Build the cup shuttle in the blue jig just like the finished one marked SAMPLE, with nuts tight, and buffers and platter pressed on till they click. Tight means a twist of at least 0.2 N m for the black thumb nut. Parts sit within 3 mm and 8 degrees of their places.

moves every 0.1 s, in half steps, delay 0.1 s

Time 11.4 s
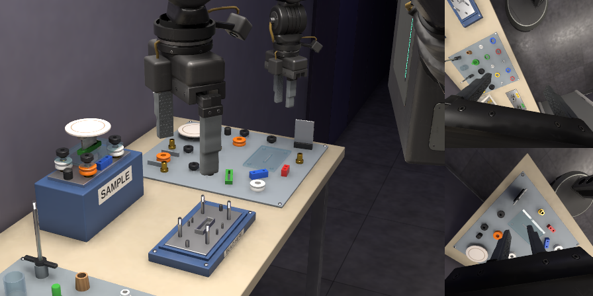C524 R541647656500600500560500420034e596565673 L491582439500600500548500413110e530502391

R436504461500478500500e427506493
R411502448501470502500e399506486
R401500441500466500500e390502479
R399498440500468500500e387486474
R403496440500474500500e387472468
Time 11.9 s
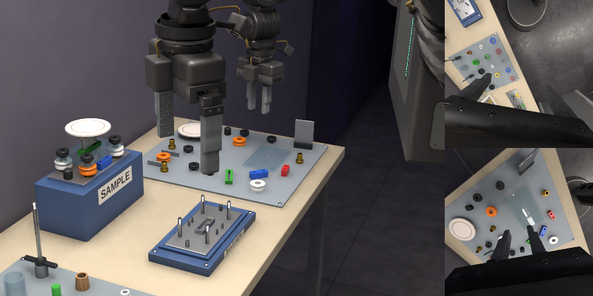C524 R521647643500600500578499437034e573565669 L491582439500600500548500413110e530502391

R408492442500480500500e391468461
R415490448500484500500e402466458
R428492456e421472461
R447494469501496502500e445478470
R469496481e468484482
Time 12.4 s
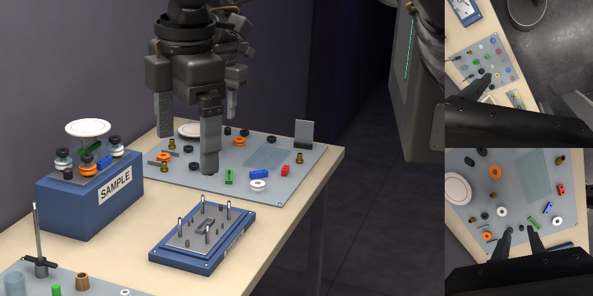C524 R502646632501600500584499446034e553558660 L491583438500600500548500413110e530502391

R488498492
hold
hold
hold
R497514493500498500500e491498495
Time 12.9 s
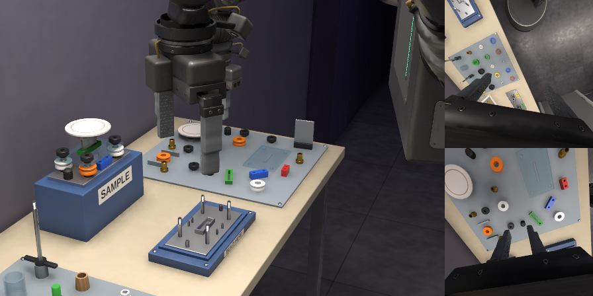C524 R500645630500600500584500446034e549556658 L491582439500600500548500413110e530502391

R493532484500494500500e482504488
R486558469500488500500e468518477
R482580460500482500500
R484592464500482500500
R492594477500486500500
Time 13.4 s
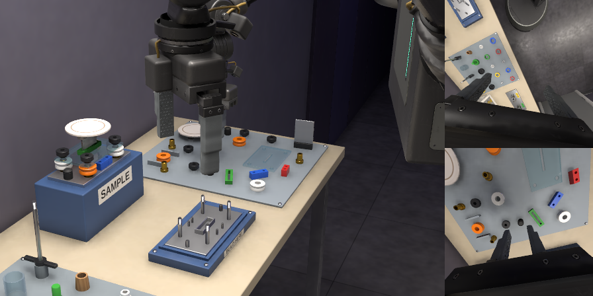C524 R497658624500600500589500455034e543560654 L491582438500600500549500413110e530502391

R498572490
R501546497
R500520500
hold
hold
